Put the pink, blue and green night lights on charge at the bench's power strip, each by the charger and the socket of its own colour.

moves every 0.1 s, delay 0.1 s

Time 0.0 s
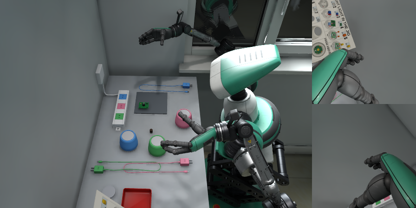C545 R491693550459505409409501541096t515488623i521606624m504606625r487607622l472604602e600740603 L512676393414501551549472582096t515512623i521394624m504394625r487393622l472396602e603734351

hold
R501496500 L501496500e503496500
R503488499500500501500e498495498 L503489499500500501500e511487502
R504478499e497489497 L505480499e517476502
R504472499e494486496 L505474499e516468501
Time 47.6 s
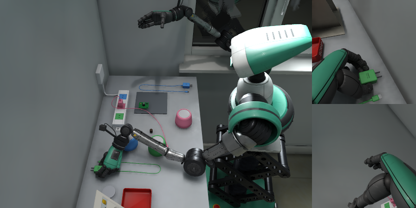C545 R491669550459505409409500541096t515488623i521606624m504606625r487607622l472604602e597722598 L433773416442582500501501600030t515478625i524433626m507433626r490459566l478461559e539759416

Lt501495499i500502499m500502499
Lt501486497i499506498m499505498r500500498l501500499
Lt502478494i499509497m499508496r500500497l501500497
Lt502478494i499510497m499511496r500500497
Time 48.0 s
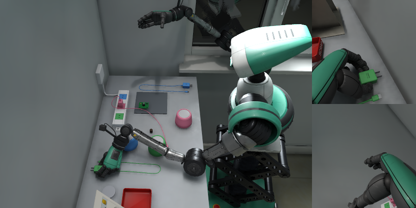C545 R491669550459505409409500541096t515488623i521606624m504606625r487607622l472604602e597722598 L433773417442582500501501600027t515476624i523434625m507434625r490459565l479461559e539759416

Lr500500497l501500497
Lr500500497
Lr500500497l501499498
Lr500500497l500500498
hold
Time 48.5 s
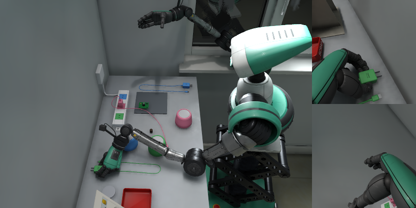C545 R491669550459505409409500541096t515488623i521606624m504606625r487607622l472604602e597722598 L433774417442582500501501600026t515475624i524434625m507434625r490460560l479460554e539759416

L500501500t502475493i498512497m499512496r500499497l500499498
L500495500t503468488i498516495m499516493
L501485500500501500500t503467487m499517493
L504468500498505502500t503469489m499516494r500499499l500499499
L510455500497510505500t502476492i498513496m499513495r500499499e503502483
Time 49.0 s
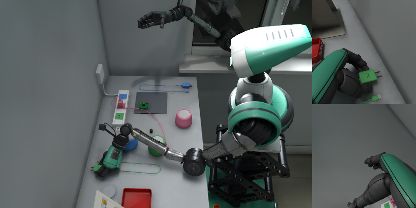C545 R491669550459505409409501541096t515488623i521606624m504606625r487607622l472604602e597722598 L433771417443582501502500600025t515474624i524435625m507434625r490459557l479459552e539759416

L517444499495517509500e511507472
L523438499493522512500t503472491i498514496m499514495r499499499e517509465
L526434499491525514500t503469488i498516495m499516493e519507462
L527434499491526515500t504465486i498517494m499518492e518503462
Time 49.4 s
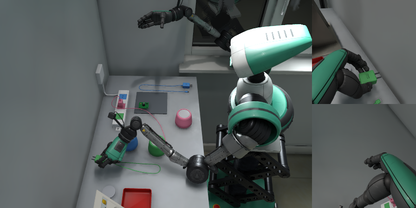C545 R491669550459505409409501541096t515488623i521606624m504606625r487607622l472604602e597723598 L439750417435575508522509597025t515475624i524435625m506435625r490458556l478459551e542761407

L527434499492526516500e517500463
L527434499492526517500t504465486i497515495m499521491e515496465
L526434499492525517500i497515495e511492468
L526433499493523516500e506488472
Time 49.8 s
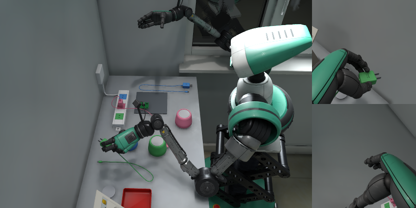C545 R491669550459505409409501541096t515488623i521606624m504606625r487607622l472604602e597723598 L449723418426562525551528581022t515473624i524438625m505434626r489458556l478459551e549761392

L526433500493520513500e497481477
L526432501493517510500t503466486e488475481
L525433502493514508500e481469485
L525433502492513507500t502470489i498514495m501520491r500499499
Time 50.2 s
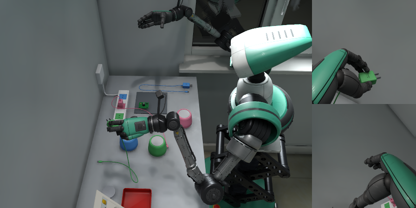C545 R491669550459505409409500541096t515488623i521606624m504606625r487607622l472604602e597723598 L460695418425552541565546560022t515473624i523438625m504434626r489458556l478459551e548754382

L525433502492513506500t501476492i499511496m501517492
L526433501492514506500t501474491m501518492
L526433502493514507500t500476492m500517492
L525433502493513507500i498510497
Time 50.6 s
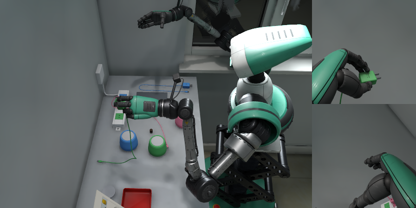C545 R491669550459505409409501541096t515488623i521606624m504606625r487607622l472604602e597723598 L470668420429551549570558542022t515473624i524438625m506434626r490457556l478459551e539737378

L525435503493513507500t501475492
L525437503491514508500t502472490i497510496m499519491
L525445504488516510500t503468488i497512495m499520490
L523455505484518512500t504465486i497514494m498522489
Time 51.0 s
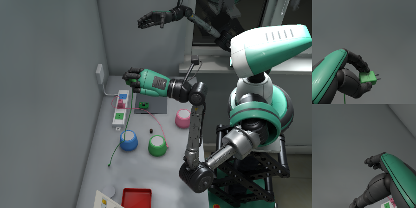C545 R491669550459505409409501541096t515488623i521606624m504606625r487607622l472604602e597723598 L480642421434550556570568521022t514474624i524439625m507434626r490457556l478459551e532717377

L521467507481520513500i498514495
L518477510481521513500
L514494519484519513500
L508511529487517512500t503469488i498513495m500521490
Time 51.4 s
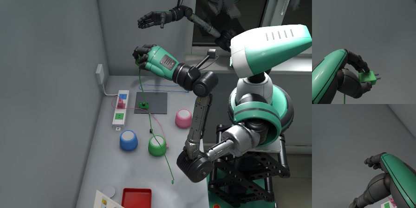C545 R491669550459505409409500541096t515488623i521606624m504606625r487607622l472604602e597723598 L490627424442555560559579484022t514473624i524439625m505434626r490457556l478459551e530704380

L503526538491515510500t502474492i498510497m501518492
L500534543493514509500t502476492i498509497
L499540544494513509500
L499543541494512510500m499517492
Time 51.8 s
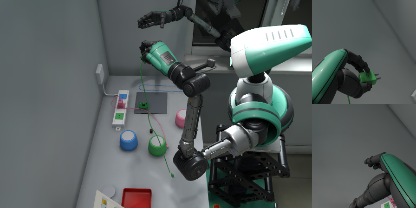C545 R491669550459505409409501541096t515488623i521606624m504606625r487607622l472604602e597723598 L492636438447556564540583461022t515474624i524439625m506434626r490457556l478459551e527712385

L498548538494510511500t501473491i498510496m499518492
L497551535494509511500t501475492i498509497m499517492
L496553534493509512500t501474491i498510496m499518491
L495554533492508512500t501475492i498509497m499517492
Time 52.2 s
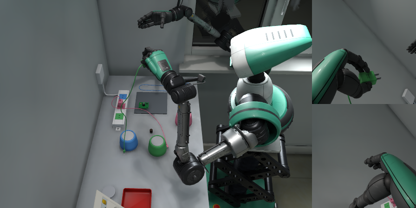C545 R491669550459505409409501541096t515488623i521606624m504606625r487607622l472604602e597723598 L491655455448554567521583449022t515474624i524439625m506434626r490457556l478459551e528730390

L493555533492506512500e516541513
L492555533491504513500
L490554532490501513500
L488554531489498513500
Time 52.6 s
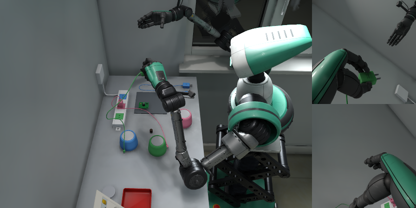C545 R491669550459505409409501541096t515488623i521606624m504606625r487607622l472604602e597723598 L488677468445552565501579438022t515474624i524439625m505434626r490457556l478459551e534747394

L486554531488497513500
L484554531486496513500
L479551530483494511500t501473491i498510497m500518492
L473549529480493510500t502470489i498512496m500520491e497502511
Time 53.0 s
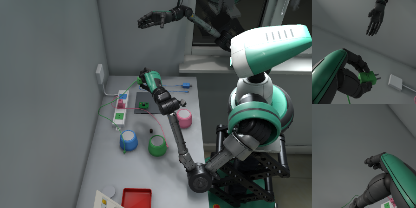C545 R491669550459505409409501541096t515488623i521606624m504606625r487607622l472604602e597723598 L482700481433551554490566426022t515474624i524439625m505434626r490457556l478459551e541756395

L468547527478492508500t502467487i498513495m500521490
L466547526477492506500t503465486i498514494m499522489
L465546521477493502500
L466546516478495498500
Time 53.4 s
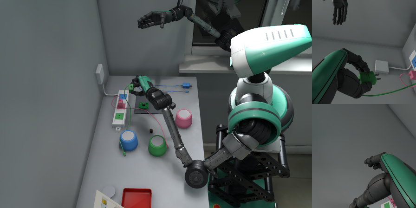C545 R491669550459505409409501541096t515488623i521606624m504606625r487607622l472604602e597723598 L469720491422555531492540409022t514474624i524439625m506434626r490457556l478459551e538755401

L467547509480498495500
L468548505482500493500
L471547503485500492500
L476543502488500493500
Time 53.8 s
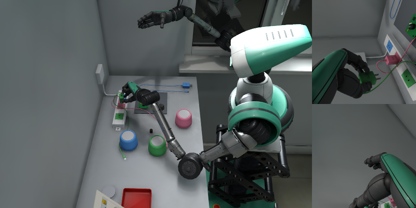C545 R491669550459505409409501541096t515488623i521606624m504606625r487607622l472604602e597723598 L456740495425565511497512401022t514473624i524439625m504434626r490457556l478459551e532750407

L485534501492501495500
L492523500
L498511500499500499500
Lt501473491i498511496m501519491
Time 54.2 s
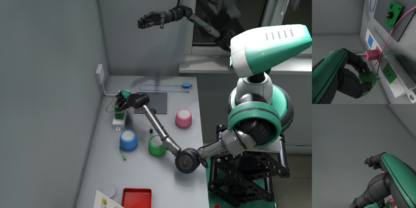C545 R491669550459505409409501541096t515488623i521606624m504606625r487607622l472604602e597723598 L449755495429571503496500400022t514473624i524439625m504434626r490457556l478459551e531748411

Lt500476492i498509497m501518492
hold
Lt501475492m500517492
hold
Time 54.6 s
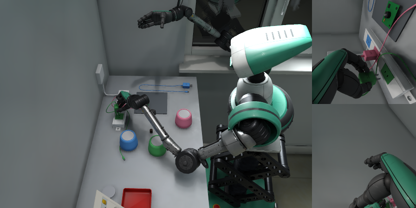C545 R491669550459505409409501541096t515488623i521606624m504606625r487607622l472604602e597723598 L449756495430571502496500400022t514474624i523439625m506434626r490457556l478459551e531749411

L500499499
hold
hold
hold
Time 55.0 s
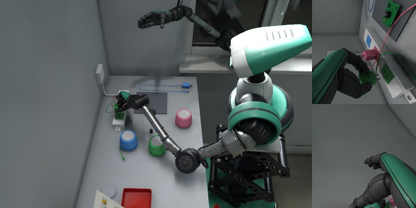C545 R491669550459505409409501541096t515488623i521606624m504606625r487607622l472604602e597723598 L449756495430571502496500400023t514474624i523439625m506434626r490457556l478459551e531749411

hold
hold
hold
hold
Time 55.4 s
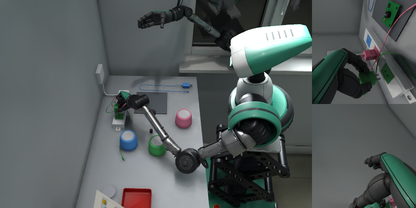C545 R491669550459505409409501541096t515488623i521606624m504606625r487607622l472604602e597723598 L449756495430571502496500400023t514474624i523439625m506434626r490457556l478459551e531749411

hold
hold
hold
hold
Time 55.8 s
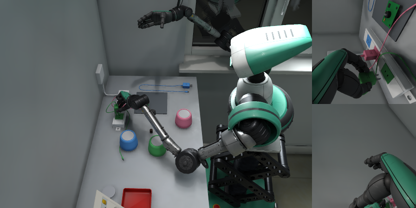C545 R491669550459505409409501541096t515488623i521606624m504606625r487607622l472604602e597723598 L449756495430571502496500400023t514474624i523439625m506434626r490457556l478459551e531749411

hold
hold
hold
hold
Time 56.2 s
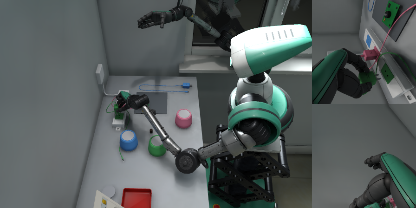C545 R491669550459505409409501541096t515488623i521606624m504606625r487607622l472604602e597723598 L449756495430571502496500400023t514474624i523439625m506434626r490457556l478459551e531749411

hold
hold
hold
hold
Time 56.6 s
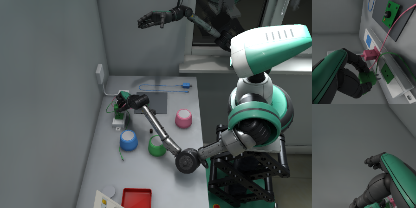C545 R491669550459505409409501541096t515488623i521606624m504606625r487607622l472604602e597723598 L449756495430571502496500400023t514474624i523439625m506434626r490457556l478459551e531749411

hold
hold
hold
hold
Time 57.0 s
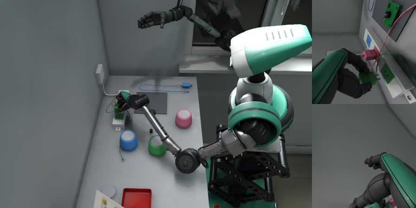C545 R491669550459505409409501541096t515488623i521606624m504606625r487607622l472604602e597723598 L449756495430571502496500400023t514474624i523439625m506434626r490457556l478459551e531749411

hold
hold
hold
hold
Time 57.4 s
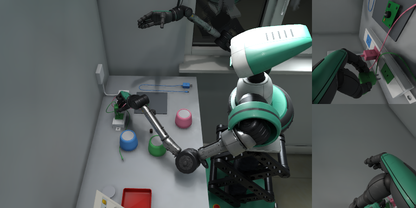C545 R491669550459505409409501541096t515488623i521606624m504606625r487607622l472604602e597723598 L449756495430571502496500400023t514474624i523439625m506434626r490457556l478459551e531749411

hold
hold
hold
Lt502475492i499508497m499518491
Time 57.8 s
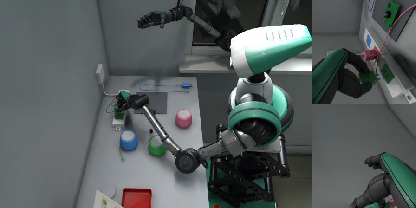C545 R491669550459505409409501541096t515488623i521606624m504606625r487607622l472604602e597723598 L449756495430571502496500400023t514474624i523439625m506434626r490457556l478459551e531749411

hold
hold
hold
hold
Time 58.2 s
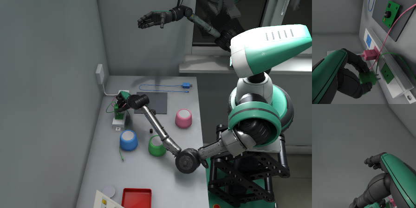C545 R491669550459505409409501541096t515488623i521606624m504606625r487607622l472604602e597723598 L449756495430571502496500400023t514474624i523439625m506434626r490457556l478459551e531749411

hold
hold
hold
hold
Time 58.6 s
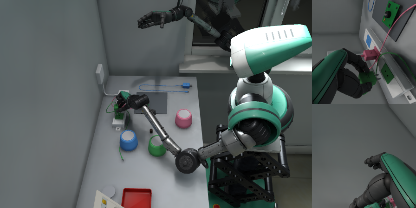C545 R491669550459505409409501541096t515488623i521606624m504606625r487607622l472604602e597723598 L449756495430571502496500400023t514474624i523439625m506434626r490457556l478459551e531749411

hold
hold
hold
hold
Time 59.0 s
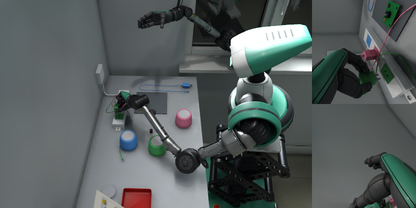C545 R491669550459505409409501541096t515488623i521606624m504606625r487607622l472604602e597723598 L449756495430571502496500400023t514474624i523439625m506434626r490457556l478459551e531749411

hold
hold
hold
hold
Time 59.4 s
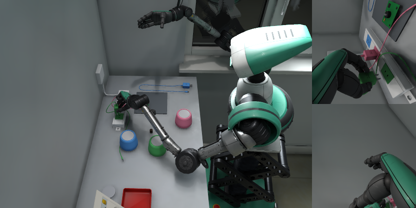C545 R491669550459505409409501541096t515488623i521606624m504606625r487607622l472604602e597723598 L449756495430571502496500400023t514474624i523439625m506434626r490457556l478459551e531749411

hold
hold
hold
L499502500500501494500
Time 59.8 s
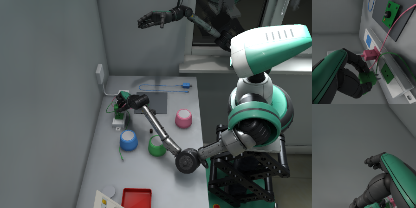C545 R491669550459505409409501541096t515488623i521606624m504606625r487607622l472604602e597723598 L449756495430571502496500400023t514474624i523439625m506434626r490457556l478459551e531749411

L499505500500501488500
L498507500501501485500
L498507500500501486500
L499504500500501491500
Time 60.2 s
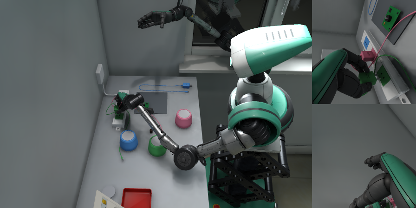C545 R491669550459505409409501541096t515488623i521606624m504606625r487607622l472604602e597723598 L448759495442581504495501400023t514474624i523439625m506434626r490457556l478459551e529746414

hold
hold
hold
hold
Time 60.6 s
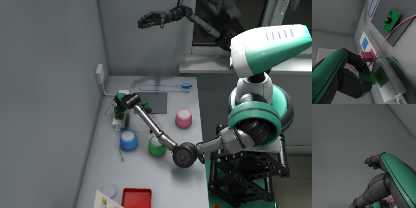C545 R491669550459505409409501541096t515488623i521606624m504606625r487607622l472604602e597723598 L449759495446584504495501400023t514474624i523439625m506434626r490457556l478459551e528745416

hold
hold
hold
hold
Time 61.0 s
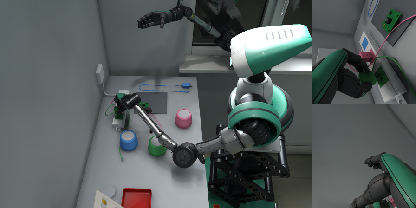C545 R491669550459505409409501541096t515488623i521606624m504606625r487607622l472604602e597723598 L448759495446584504495501400023t514474624i523439625m506434626r490457556l478459551e528745416

hold
hold
L500502501499501498500
L499504502498502496500
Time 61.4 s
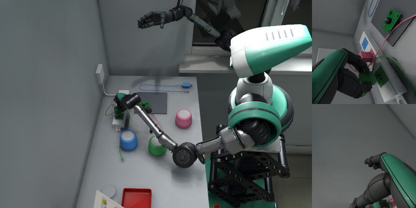C545 R491669550459505409409501541096t515488623i521606624m504606625r487607622l472604602e597723598 L448760495446584504495501400023t514474624i523439625m506434626r490457556l478459551e528745416

L500503502
L500502501499501498500
L501502499t502471490i498509497m500520490
L500502498t503468488i498511497m499521489
